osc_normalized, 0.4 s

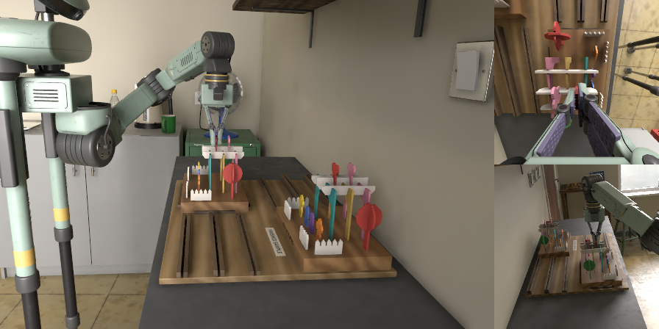R 564 15 177, 0 0 -100, -100 2 0, 3. Base. Camera 501 -1075 386, 13 96 -25, 99 -13 3

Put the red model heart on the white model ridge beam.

[-0.005, 0.000, 0.010, 0.000, 0.000, 0.000, 0.71, 0.000, 0.000, 0.000]
